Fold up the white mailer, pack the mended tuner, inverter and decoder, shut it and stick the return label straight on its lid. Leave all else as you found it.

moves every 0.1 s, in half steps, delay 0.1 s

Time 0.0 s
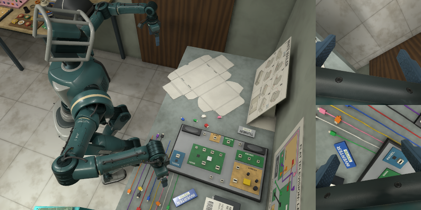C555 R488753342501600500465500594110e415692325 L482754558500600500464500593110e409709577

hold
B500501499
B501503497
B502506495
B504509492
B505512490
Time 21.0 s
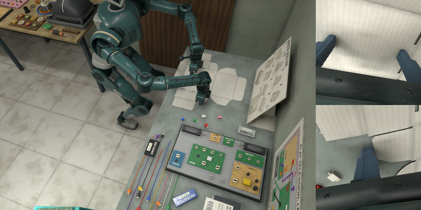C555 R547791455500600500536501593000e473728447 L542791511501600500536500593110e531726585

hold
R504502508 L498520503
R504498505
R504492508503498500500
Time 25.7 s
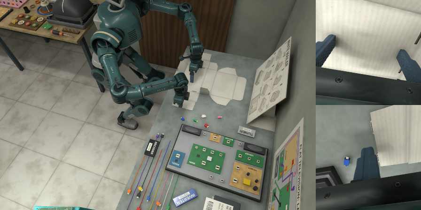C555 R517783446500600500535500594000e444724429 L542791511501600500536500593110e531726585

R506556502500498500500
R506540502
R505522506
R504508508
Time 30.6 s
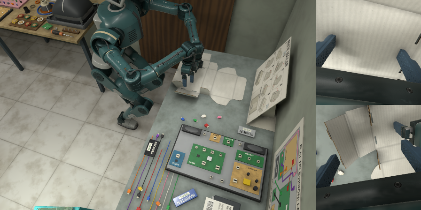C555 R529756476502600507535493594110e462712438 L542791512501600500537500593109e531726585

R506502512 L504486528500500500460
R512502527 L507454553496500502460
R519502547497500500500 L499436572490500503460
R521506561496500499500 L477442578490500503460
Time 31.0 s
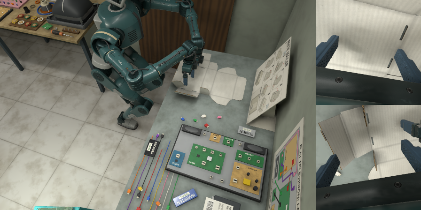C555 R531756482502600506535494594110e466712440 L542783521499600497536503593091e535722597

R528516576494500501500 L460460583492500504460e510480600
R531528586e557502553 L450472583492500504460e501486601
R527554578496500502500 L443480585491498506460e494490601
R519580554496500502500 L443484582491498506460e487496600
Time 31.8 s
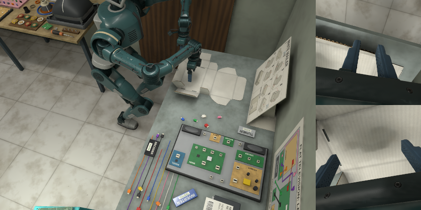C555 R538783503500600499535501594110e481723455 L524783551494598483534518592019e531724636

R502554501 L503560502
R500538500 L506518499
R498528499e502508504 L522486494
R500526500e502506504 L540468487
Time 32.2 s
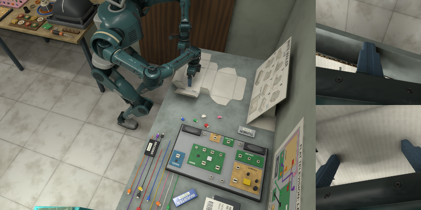C555 R539791503500600499535501594109e481727456 L526789551493598481534521592000e531727637

R498526499 L552462484497500500500
L553464483
L551476479
L546486472499500502500
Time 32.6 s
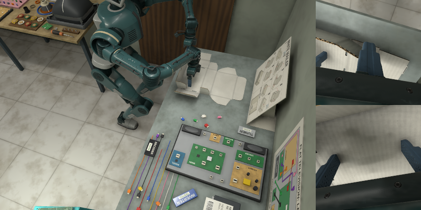C555 R539791503501600500535500594109e481727456 L538782546492598480534522592000e532724633

L536490465
L523490460497500500500
L511492456494500501500
L501494456493500502500e506498472
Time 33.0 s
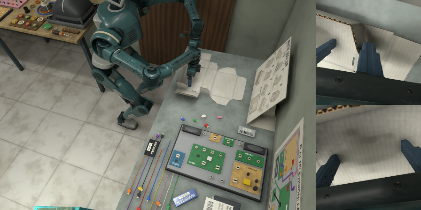C555 R539791503501600500535500594109e481727456 L542780539491597477534524591000e534724626

L491494458486500505500e502502487
L483496462481500506500
L475502466478500509500
L470506470478500509500
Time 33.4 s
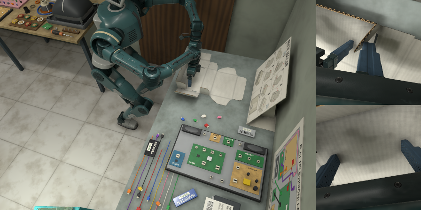C555 R539791503501600500535500594109e481727456 L538779531487593466533536587000e534726624

L466512475480500507500
L464518481482500507500
L466520489488500506500
L468520496492500504500
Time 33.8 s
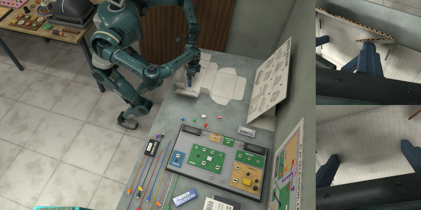C555 R539791503501600500535500594109e481727456 L530782527483588455531548582000e533732627

L481512498
L502504501
L542484504503500500500
L580468513507500498500
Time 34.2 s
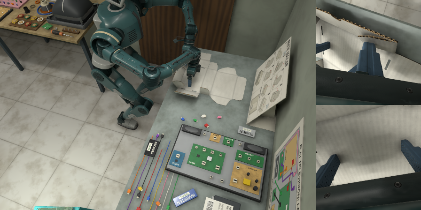C555 R539791503501600500535500594109e481727456 L533781528483587454531549582000e532732628

L598466523518500493500e512458481
L599474532527500490500
L601480539530500490500
L600490543533500490500
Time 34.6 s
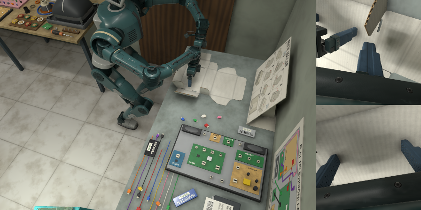C555 R539791503501600500535500594109e481727456 L552775534488594469533533588000e535724623

L601508536533500490500
L599524525531500488500
L589536515531500488500
L574536508530500487500
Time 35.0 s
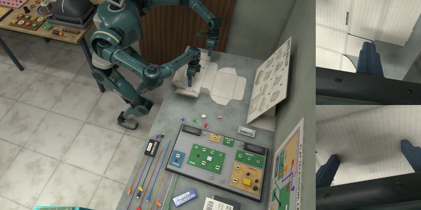C555 R539791503501600500535500594109e481727456 L572779540496600491535510593000e536721609

L543524503519500492500
L517512500
hold
L501504498501500498500
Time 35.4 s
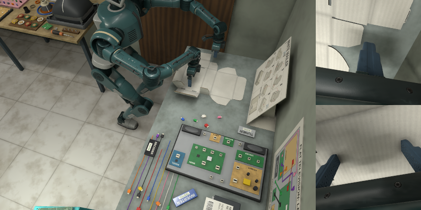C555 R539791503501600500535500594109e481727456 L578781540500600500535500594000e536721602

L503508500
L502530497
L505554496e498522486
L505556496e497520488
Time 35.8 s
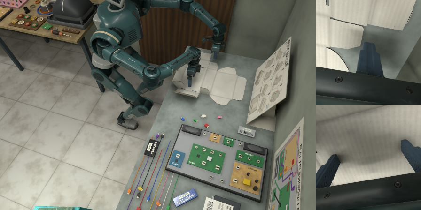C555 R539791503501600500535500594109e481727456 L578787540500600500535500594000e535724601

L504544495
L500524490
L498510489
L497506490
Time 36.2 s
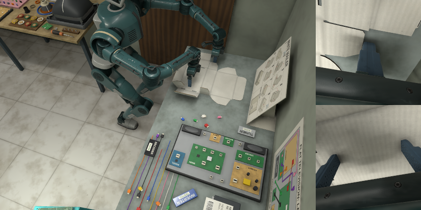C555 R539791503501600500535500594109e481727456 L578792539501600500535500594000e535726599

L498504493
L498498493
L498492493
L497482490496502502500
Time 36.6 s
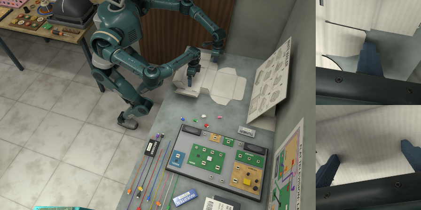C555 R539791503501600500535500594109e481727456 L578791539501600501535499594000e535725599

L497476488493502502500
L493468480489500504500
L490462473485500506500
L486466459481502508500
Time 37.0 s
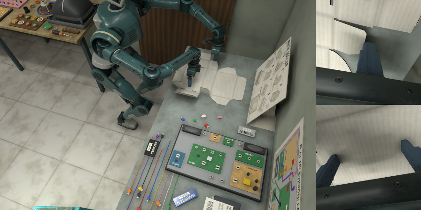C555 R539791503501600500535500594109e481727456 L577784537499600495535505594000e535723601

L481474448481502508500
L477488438481502508500
L479502439481500508500
L483506447480500507500e498512486
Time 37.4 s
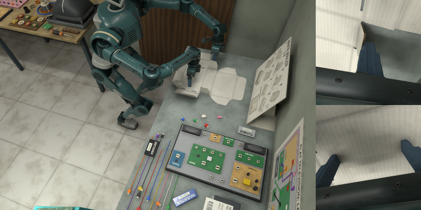C555 R539791503501600500535500594109e481727456 L573780525493598482535520592000e535724598

L487512455482500507500e496508492
L487522460482500507500e497520490
L488530463482500507500e496530492
L487532460486500505500e494524485
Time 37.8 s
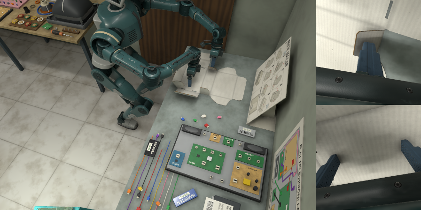C555 R539791503501600500535500594109e481727456 L570784517488594469534533588000e534728596

L487530460492500504500
L490524467
L492520477
L497512488
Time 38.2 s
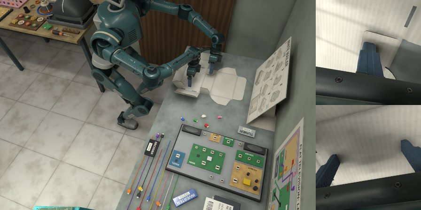C555 R539791503501600500535500594109e481727456 L567789510487593466533537587000e532731591

hold
L503496502
L506486509
L508478516498508499500
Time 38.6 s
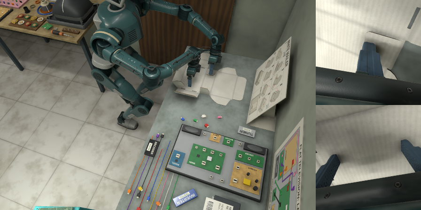C555 R539791503501600500535500594109e481727456 L567787510487593466533537587000e533730592

L510478517500518497500
L508480516499528494500
L508480516499536494500
L508478516500538493500
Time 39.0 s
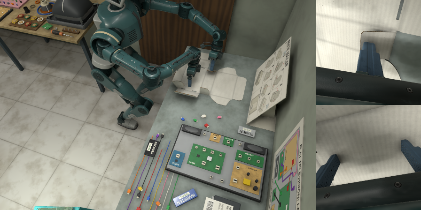C555 R539791503501600500535500594109e481727456 L569782514484593468551536579000e533728593

L508480516500538493540
L508482516498538493540
L510480517498540493540
L508480519500540493540
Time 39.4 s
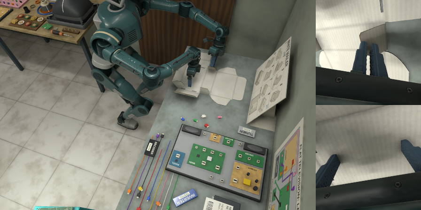C555 R539791503501600500535500594109e481727456 L570777518481594472573533560017e533725592

L507482518500538493540
L506484519499538494540
L509484522500538493540
L509484522499538492540e504480501
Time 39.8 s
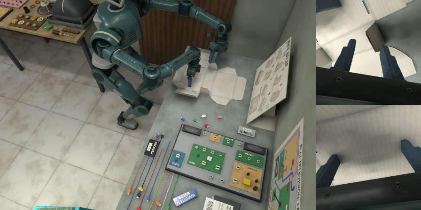C555 R539791503501600500535500594109e481727456 L571773522479595478588528537053e533723591

L507486520499538492540
L504486521499540494540
L498488519499540494532
L492494511500538493500
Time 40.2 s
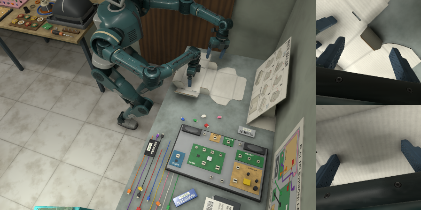C555 R539791503501600500535500594109e481727456 L572769527478596483597524509089e534720592

L486498505500538493500
L484504495500538493500
L486506489498538493500
L487508488499538494500
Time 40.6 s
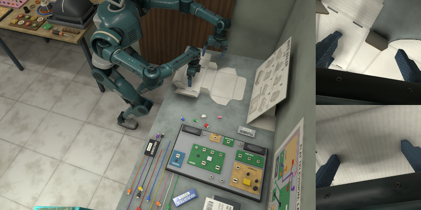C555 R539791503501600500535500594109e481727456 L568769526480597489597518481103e534719592

L490508493499536494500
L494506495501522496500
hold
L501504498500500500500
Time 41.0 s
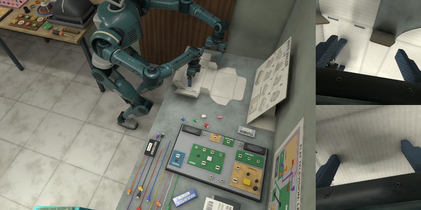C555 R539791503501600500535500594109e481727456 L566770525481598492593515465103e534720591

L503504500
L503508500
L500528497
L495548496e500518500
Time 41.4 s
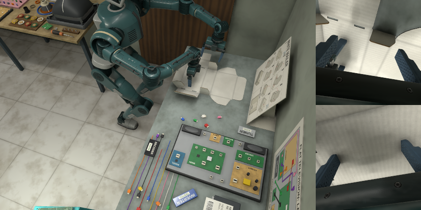C555 R539791503501600500535500594109e481727456 L566772525481598492593515465103e534721591

L490536500e502510511
L486510505
L484494508
L480490507
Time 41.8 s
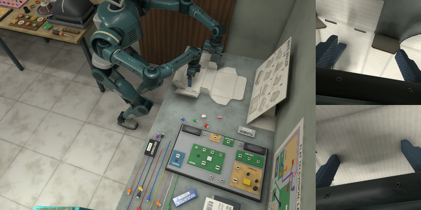C555 R539791503501600500535500594109e481727456 L563775526482598492593514466103e534722595

L473490510
L469494512
L466498512
L463502512
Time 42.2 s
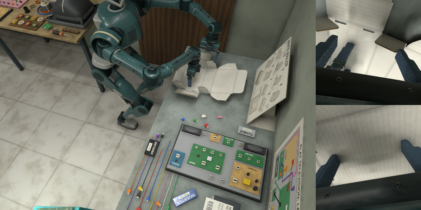C555 R539791503501600500535500594109e481727456 L558772528483598491593513466103e535721601

L463506512
L465512514
L469516512
L474520511502502504500
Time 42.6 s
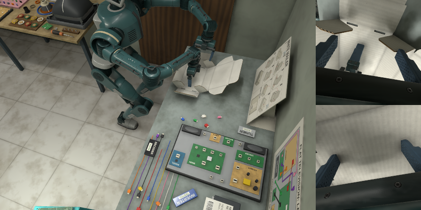C555 R539791503501600500535500594109e481727456 L552771530484598491593512466103e536722606

L480526510499502492500
L484530508496500482484e500504537
L489528504496500489500
L496522502500500500470
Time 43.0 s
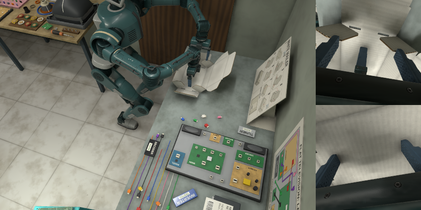C555 R539791503501600500535500594109e481727456 L549773531495599487594500465089e536722612

L499522502504500505500
L500522500502500507471
L503522500
L506522499502500504472
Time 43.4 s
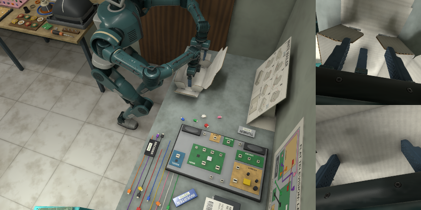C555 R539791503501600500535500594109e481727456 L549775531493599487594502465053e536723612

L506522499
L506524499503500502476
L506524499
R498518496496500502460 L506524499
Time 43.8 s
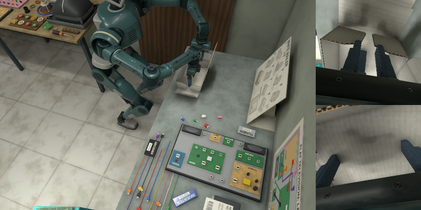C555 R539791503501600500535500594109e481727456 L549778531492599488593503465020e536724611

R494486488496500502460
R490448477498500503460
R492414471499500502460
R492408471503500500460e482454474
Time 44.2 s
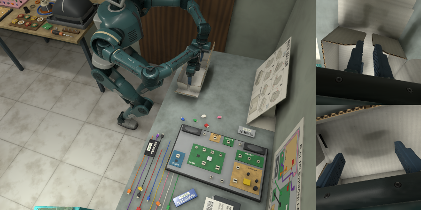C555 R537781500500600499535501594080e479722453 L549778531492599488593503465019e536724611

R489412464511500496460e466456459
R484420455519500494460
R479434439522500494464
R477446428522500494500
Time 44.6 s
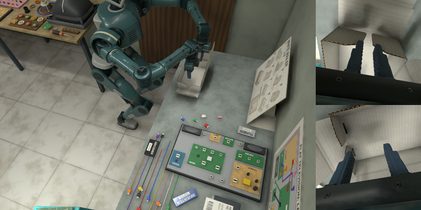C555 R533763490505599511535488593044e469716442 L549778531492599488593503465019e536724611

R472460421522500494500
R470472417523500492500
R469492414523500492500
R471510413523500492500
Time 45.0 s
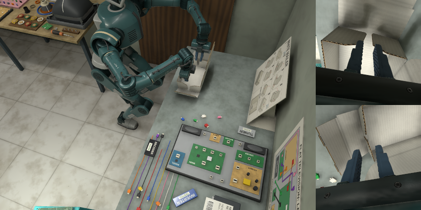C555 R526757472511596527533471590026e451718432 L549778531492599488593503465019e536724611

R472530414523500492500
R471544418523500492500e428520479
R474558428522500494500e438520486
R478566436522502494500e456524492
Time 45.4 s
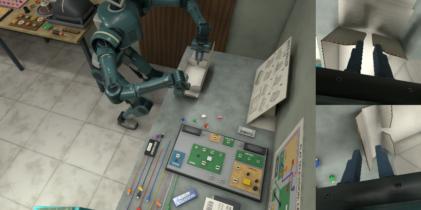C555 R520765455516589543531454583026e436722427 L549778531492599488593503465019e536724611

R483570450523502492500
R487566460520500493500
R496542479512500494500
R500516493
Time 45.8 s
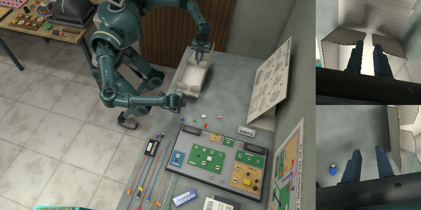C555 R517777447521581555529441576026e431728427 L550778531492599488593503465019e536724611

hold
hold
R517518528508498499500 L503520500502500501497
R531528556518498496526 L503522500
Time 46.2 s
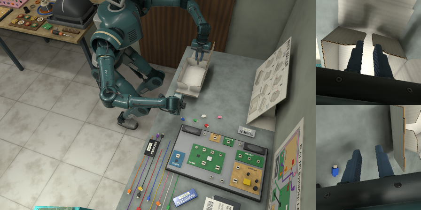C555 R518778449522579557528439574026e432729427 L550778531492599488593503465015e536724610

R532510567519500494500 L503520500
R527484560515500494500
R524480558511500496500
R522494557510500497500e515502504
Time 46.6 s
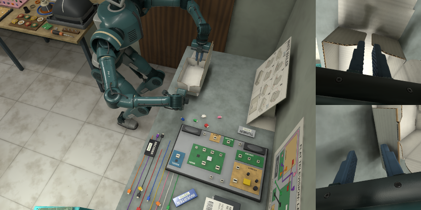C555 R525777463525571566525429566052e436732428 L549778531492599488593504465015e536724610

R521508556
R522514554
R520504553496500502500
R520492550492500504500
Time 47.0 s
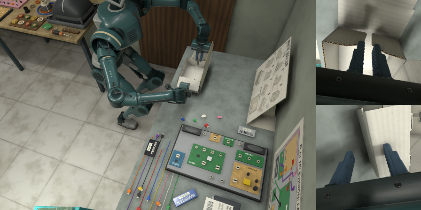C555 R528777473526570567524428565052e440733429 L549778531492599488593504465015e536724610

R518488549489500504500
R518490546489500504500
R517496540486500505500
R515502534482498507500
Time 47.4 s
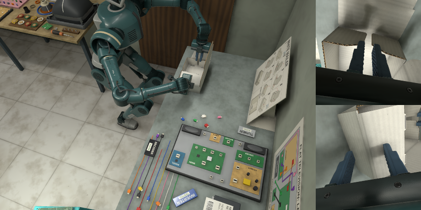C555 R532775483523576561527435571051e446731431 L549778531492599488593504465015e536724610

R510508523477498510500
R506510509474500511500
R504508505482500507500
hold
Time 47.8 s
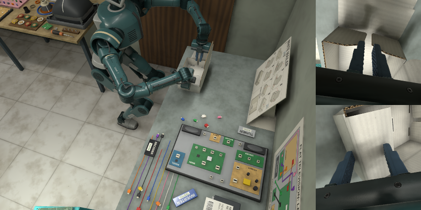C555 R533776485518586548530448580052e453728433 L549778531492599488593504465015e536724610

hold
hold
R501512506489500504500e512486504
R497518508476502509500
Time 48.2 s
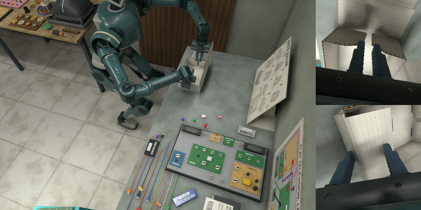C555 R533776486517587545531452582052e454727433 L549778531492599488593504465015e536724610

R498524509472502511500
R501528506474500511500
R502522504485500506500
hold
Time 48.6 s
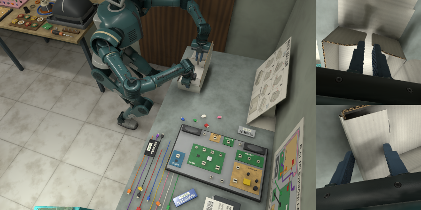C555 R532779486512595528535470589052e460723436 L550778531492599488593503465015e536724610

hold
hold
R498520499490500507489
R498532496476500512477
